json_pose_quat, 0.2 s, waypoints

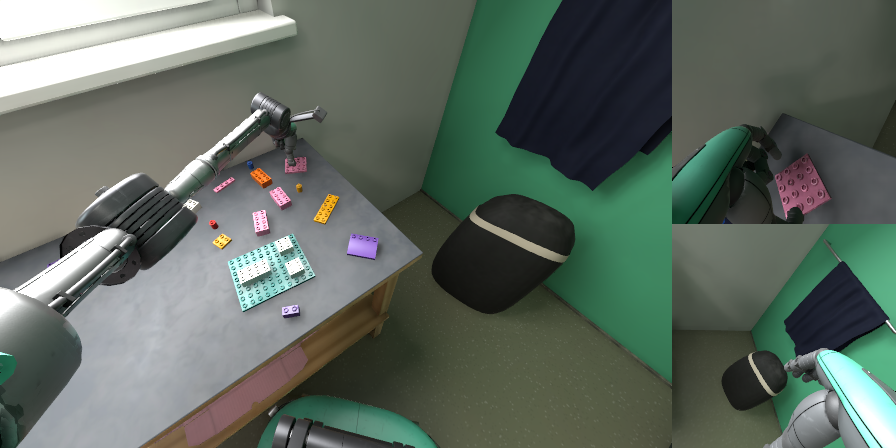R 396 -339 377, 0 0 -100, 100 0 0, 96, tips 15 -12 123, 21 106 124, 4 106 125, -13 107 122, -28 104 102. L 752 285 37, 0 1 -100, -96 -30 0, 39, tips 15 -10 114, 15 -85 116, 6 -43 75, -10 -40 66, -21 -39 60. Base. Head 12 40. Camera 175 18 507, 59 16 -79, 20 -98 -5
{"right": {"position": [0.396, -0.339, 0.377], "rotation": [0.001, -0.708, -0.707, 0.000], "gripper": 0.096, "thumb": [0.015, -0.012, 0.123], "index": [0.021, 0.106, 0.124], "middle": [0.004, 0.106, 0.125], "ring": [-0.013, 0.107, 0.122], "little": [-0.028, 0.104, 0.102]}, "left": {"position": [0.752, 0.285, 0.037], "rotation": [0.002, -0.805, 0.593, 0.003], "gripper": 0.039, "thumb": [0.015, -0.010, 0.114], "index": [0.015, -0.085, 0.116], "middle": [0.006, -0.043, 0.075], "ring": [-0.010, -0.040, 0.066], "little": [-0.021, -0.039, 0.060]}, "base": [0.000, 0.000, 0.000], "head": [0.210, 0.697]}

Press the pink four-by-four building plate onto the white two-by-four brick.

{"left": {"position": [0.752, 0.287, 0.017], "gripper": 0.040, "thumb": [0.015, -0.009, 0.116], "index": [0.015, -0.085, 0.117], "ring": [-0.010, -0.040, 0.067]}}
